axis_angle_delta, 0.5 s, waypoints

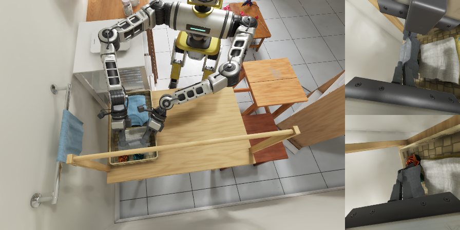R 711 -199 128, 72 23 -65, -61 -25 -76, 4. L 676 -115 128, 79 -32 -53, -61 -25 -76, 4. Base. Camera 829 60 885, -38 -10 -92, -26 97 0

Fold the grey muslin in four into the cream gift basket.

right position: -1.5 -0.7 -2.5; rotation: -0.20 0.98 -0.02 1.5; gripper: 0.0
left position: -1.4 -0.6 -2.4; rotation: -0.16 0.97 0.21 2.0; gripper: 0.7
